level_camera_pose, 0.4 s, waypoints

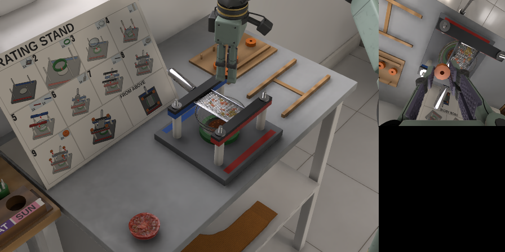R 91 710 946, 1 100 0, -30 0 -95, 29. Base. Camera 882, 0 68 73, 100 0 0
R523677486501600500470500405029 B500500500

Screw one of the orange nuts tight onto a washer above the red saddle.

R519678462500600500524500403000
